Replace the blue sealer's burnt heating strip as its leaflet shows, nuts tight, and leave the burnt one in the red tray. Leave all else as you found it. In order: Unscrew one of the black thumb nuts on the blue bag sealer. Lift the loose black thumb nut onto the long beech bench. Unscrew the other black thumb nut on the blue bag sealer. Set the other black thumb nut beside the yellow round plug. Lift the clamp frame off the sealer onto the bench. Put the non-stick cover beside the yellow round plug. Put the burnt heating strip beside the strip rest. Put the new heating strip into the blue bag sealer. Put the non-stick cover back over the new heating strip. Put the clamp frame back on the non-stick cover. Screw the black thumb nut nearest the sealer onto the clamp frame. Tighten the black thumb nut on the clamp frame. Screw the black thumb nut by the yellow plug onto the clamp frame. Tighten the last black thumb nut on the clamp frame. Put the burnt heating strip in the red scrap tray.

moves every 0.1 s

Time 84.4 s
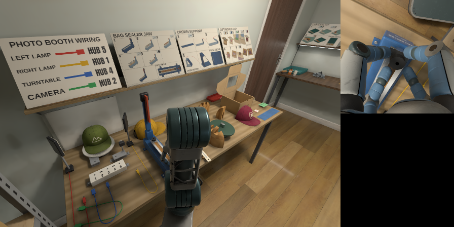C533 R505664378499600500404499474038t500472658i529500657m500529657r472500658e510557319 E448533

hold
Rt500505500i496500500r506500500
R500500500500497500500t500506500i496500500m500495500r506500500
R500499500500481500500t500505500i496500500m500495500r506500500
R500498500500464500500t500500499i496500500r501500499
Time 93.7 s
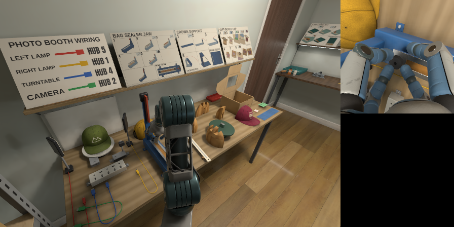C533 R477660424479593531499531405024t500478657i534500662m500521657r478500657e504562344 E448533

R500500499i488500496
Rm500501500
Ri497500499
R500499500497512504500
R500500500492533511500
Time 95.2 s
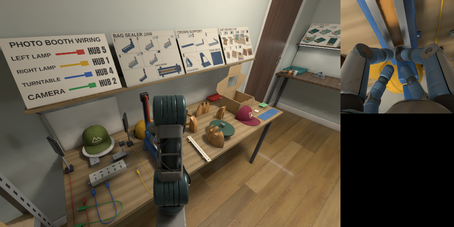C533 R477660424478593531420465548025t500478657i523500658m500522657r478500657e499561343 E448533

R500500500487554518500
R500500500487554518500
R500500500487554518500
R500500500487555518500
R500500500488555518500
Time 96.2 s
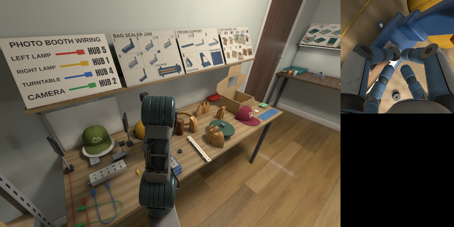C533 R477660424479593530588505548025t500478657i523500658m500522657r478500657e492562343 E448533

R496508507502494498500
R497504504508467489500
R500504502512451483500t500499501
R501505501513446481500
R503507500513445481500t500498502r502500499
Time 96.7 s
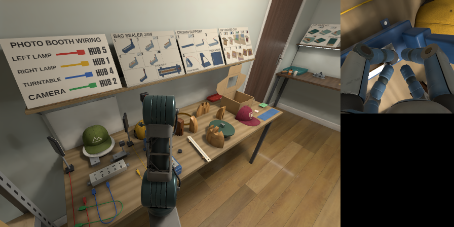C533 R475660426478592531549483586023t500480656i523500658m500522657r477500658e493562346 E448533

R504508501512445481500r501500500
R504508502513445480500t500495503
R503508502513445480500t500492504e509501503
R503507500513445481500t500489506
R505506501513446481500t500486506
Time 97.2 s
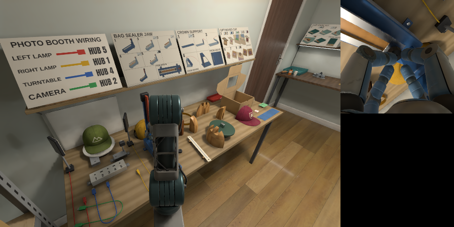C533 R475661426478593531448462577016t500487654i523500658m500522657r478500658e496562346 E448533

R505505501513446481500t500484507
R503506500511453484500t500482507
R505507500505474491500t500481507
R501501501500500500500t500481507
Rt500480506i497500499
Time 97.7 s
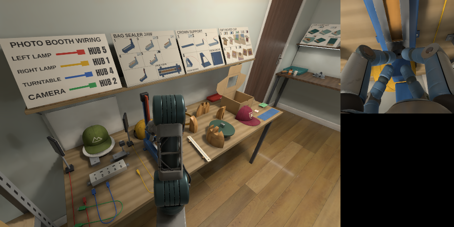C533 R474660426477592531410468529021t500482656i524500658m500522657r478500658e498562345 E448533

Rt500480506
hold
Ri499500500
Rt500494501i501500500
R500502500t500510497i502500501
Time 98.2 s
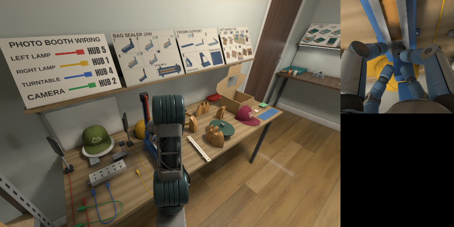C533 R474660426477592531411467532039t500464662i520500656m500522657r478500658e498562345 E448533

R501499498t500513496
R502495496t500510497i503500502
R503492494i503500502
R504491494i501500500
R503493496
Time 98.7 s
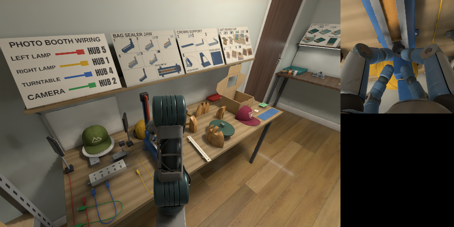C533 R475657424477592532411467532026t500477658i523500658m500522657r478500658e499561342 E448533

hold
hold
R501500500
hold
hold
R501501500
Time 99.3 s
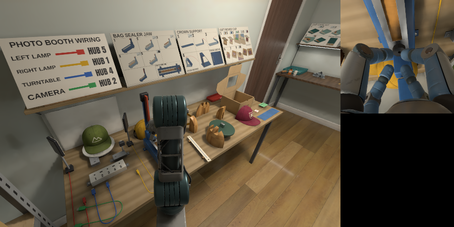C533 R476656423477592531411467532026t500477658i522500657m500522657r478500658e499561341 E448533

R503507501500500499500
R504513501498504500500
R503510500495520506500
R501504500491538512500
R499500499489547515500
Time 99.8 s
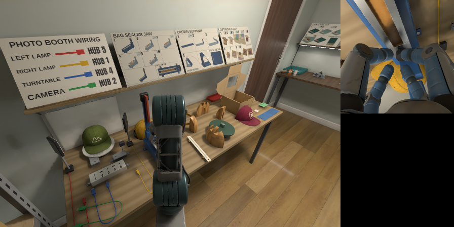C533 R477660424479593531427464558026t500477658i522500657m500522657r478500658e498561343 E448533

R499500500489549516500
R500500500489549516500
R500499500489549517500
R500500500489549517500
R501500500489549516500
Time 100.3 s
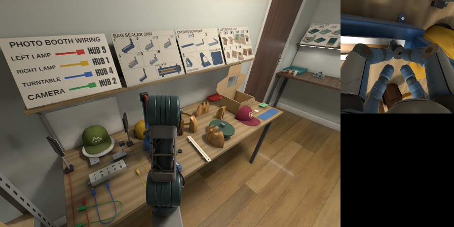C533 R477660424479593531512471595026t500477658i522500657m500522657r478500658e495561343 E448533

R500500500489548516500
R500500500489548516500
R500500500489549516500
R499500501490546515500
R497504504494529510500
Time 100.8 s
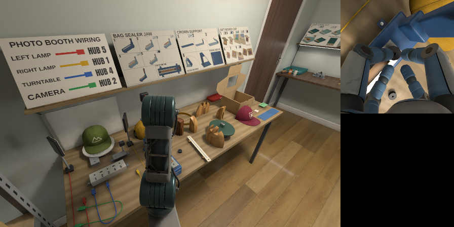C533 R477660424479593531586502552026t500477658i522500657m500522657r478500658e492562343 E448533

R496508507499507503500
R496506506505479493500
R499504503510458485500
R501505501512448481500
R503506500512445480500r501500499
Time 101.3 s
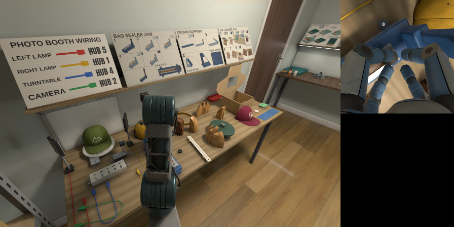C533 R475660426478592531558486581024t500479656i522500657m500522657r477500658e492562345 E448533

R504508500512445480500r501500499
R504508502513445481500
R502508502513445481500t500494504
R502507501513445481500t500491505
R504506500513445480500t500488506
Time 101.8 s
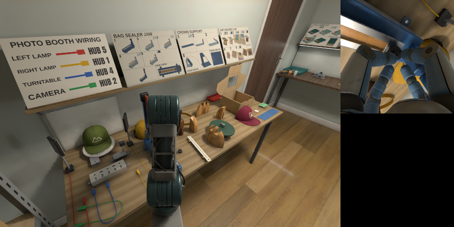C533 R475661426478592531458462582016t500487653i522500657m500522657r478500657e495562346 E448533

R504505500513445480500t500485507
R503505500512445481500t500484507
R504506501512445481500t500482508i499500500e511501504
R506507500512446481500t500481507i498500500e511501504
R507508500512446480500t500481506e509502503
